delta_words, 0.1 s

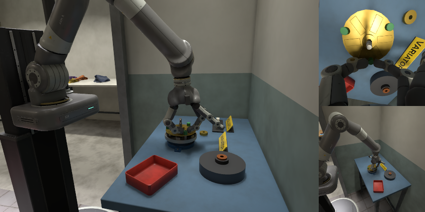R 88 290 692, 7 100 1, 99 -7 12, 11, tips 0 -21 158, 30 125 157, 0 14 160, -30 124 157. Base. Camera 361, -1 26 97, 100 4 0

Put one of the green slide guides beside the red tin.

R left 1 close 11t500515492i500493506m500479485r500493507 B500500500
